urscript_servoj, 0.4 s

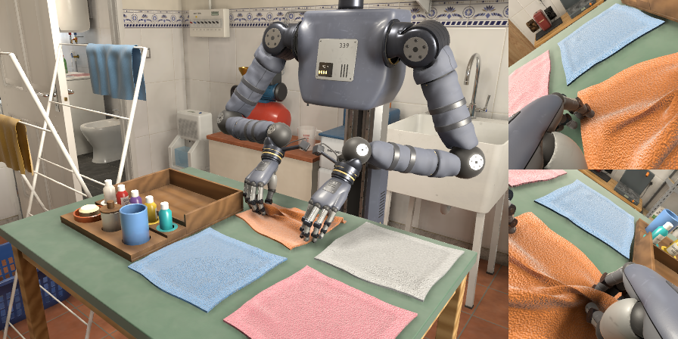R joints 13 35 -67 125 -11 -78 77, 353 -63 17, 4 14 -99, 100 -1 4, 0, tips 19 54 117, 21 68 125, 4 65 125, -12 60 120, -28 64 109. L joints -12 26 -35 126 -7 -68 47, 363 108 14, 3 -14 -99, -100 1 -3, 96, tips 15 24 118, 21 -99 125, 5 -107 123, -13 -98 122, -27 -98 106. Torso joints 810. Base. Camera 1237 634 507, -73 -61 -32, -64 77 -1
servoj([0.2188, 0.6022, -1.1662, 2.1814, -0.1851, -1.3656, 1.3434]) # right
rq_move(255) # right
set_thumb([0.019, 0.054, 0.117]) # right
set_index([0.021, 0.068, 0.125]) # right
set_middle([0.004, 0.065, 0.125]) # right
set_ring([-0.012, 0.060, 0.120]) # right
set_little([-0.028, 0.064, 0.109]) # right
servoj([-0.2010, 0.4457, -0.6027, 2.2029, -0.1305, -1.1901, 0.8200]) # left
rq_move(0) # left
set_thumb([0.015, 0.024, 0.118]) # left
set_index([0.021, -0.099, 0.125]) # left
set_middle([0.005, -0.107, 0.123]) # left
set_ring([-0.013, -0.098, 0.122]) # left
set_little([-0.027, -0.098, 0.106]) # left
set_torso([0.810])
set_base([0.000, 0.000, 0.0000])

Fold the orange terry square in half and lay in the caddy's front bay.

servoj([0.2186, 0.6016, -1.1656, 2.1733, -0.1752, -1.3628, 1.3439]) # right
set_thumb([0.020, 0.068, 0.109]) # right
set_index([0.020, 0.050, 0.119]) # right
set_middle([0.005, 0.054, 0.121]) # right
set_ring([-0.012, 0.058, 0.120]) # right
servoj([-0.1971, 0.4449, -0.6025, 2.1973, -0.1269, -1.1900, 0.8183]) # left
rq_move(159) # left
set_thumb([0.016, -0.034, 0.124]) # left
set_index([0.020, -0.077, 0.126]) # left
set_middle([0.004, -0.090, 0.126]) # left
set_ring([-0.013, -0.094, 0.122]) # left
set_little([-0.027, -0.095, 0.107]) # left
set_base([0.000, 0.000, 0.0001])
